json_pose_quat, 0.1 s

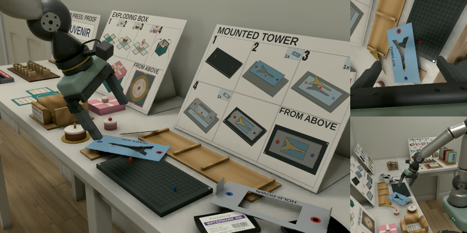R 420 -104 108, 43 -12 -89, -83 -45 -34, 107. Base. Camera 59 -741 379, 61 71 -35, 76 -64 1
{"arm": {"position": [0.420, -0.104, 0.108], "rotation": [0.067, -0.823, 0.519, -0.220], "gripper": 0.107}, "base": [0.000, 0.000, 0.000]}

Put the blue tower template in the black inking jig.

{"arm": {"position": [0.430, -0.087, 0.106], "rotation": [0.067, -0.850, 0.471, -0.227]}}
